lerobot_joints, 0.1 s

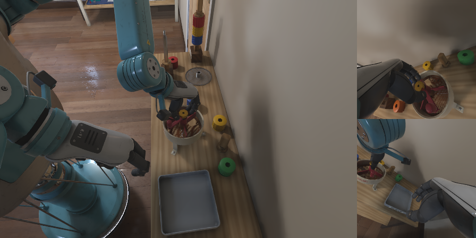R joints 94 27 -74 129 -124 108 -89, 438 -68 243, 0 0 -100, 100 0 0, 36, tips 15 22 124, 24 72 126, 6 72 125. L joints 118 20 -125 104 70 -80 129, 536 151 136, -1 -1 -100, -74 -67 1, 33, tips 15 -23 124, 24 -71 125, 6 -71 125. Torso joints 255. Base. Camera 562 -191 586, -7 58 -81, 99 11 -1
{"right_j1.pos": 93.7, "right_j2.pos": 27.1, "right_j3.pos": -74.2, "right_j4.pos": 129.3, "right_j5.pos": -124.1, "right_j6.pos": 107.9, "right_j7.pos": -88.8, "right_grip.pos": 37, "right_thumb_x.pos": 15.1, "right_thumb_y.pos": 21.5, "right_thumb_z.pos": 124.4, "right_index_x.pos": 23.9, "right_index_y.pos": 72.4, "right_index_z.pos": 125.6, "right_middle_x.pos": 6.2, "right_middle_y.pos": 72.4, "right_middle_z.pos": 125.2, "left_j1.pos": 118.5, "left_j2.pos": 19.9, "left_j3.pos": -125.1, "left_j4.pos": 104.3, "left_j5.pos": 69.6, "left_j6.pos": -79.6, "left_j7.pos": 129.4, "left_grip.pos": 34, "left_thumb_x.pos": 14.9, "left_thumb_y.pos": -22.6, "left_thumb_z.pos": 124.1, "left_index_x.pos": 23.8, "left_index_y.pos": -70.5, "left_index_z.pos": 125.2, "left_middle_x.pos": 5.9, "left_middle_y.pos": -70.9, "left_middle_z.pos": 125.4, "t1.pos": 255.1, "forward.pos": 0.0, "left.pos": 0.0, "turn_left.pos": 0.0}

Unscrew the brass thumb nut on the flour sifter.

{"right_j1.pos": 93.4, "right_j2.pos": 27.1, "right_j3.pos": -74.5, "right_j4.pos": 129.3, "right_j5.pos": -124.5, "right_j6.pos": 107.7, "right_j7.pos": -88.8, "right_grip.pos": 38, "right_thumb_x.pos": 15.2, "right_thumb_y.pos": 20.8, "right_thumb_z.pos": 124.8, "right_index_x.pos": 23.4, "right_index_y.pos": 72.3, "right_index_z.pos": 125.9, "right_middle_x.pos": 6.3, "right_middle_y.pos": 72.6, "right_middle_z.pos": 125.3, "left_j1.pos": 118.6, "left_j2.pos": 30.4, "left_j3.pos": -125.8, "left_j4.pos": 112.6, "left_j5.pos": 55.3, "left_j6.pos": -64.9, "left_j7.pos": 106.6, "left_grip.pos": 34, "left_thumb_x.pos": 15.2, "left_thumb_y.pos": -22.7, "left_thumb_z.pos": 124.1, "left_index_x.pos": 24.3, "left_index_y.pos": -70.3, "left_index_z.pos": 125.2, "left_middle_x.pos": 5.4, "left_middle_y.pos": -70.7, "left_middle_z.pos": 125.4, "t1.pos": 257.5, "forward.pos": -0.1, "left.pos": -0.1, "turn_left.pos": 0.0}
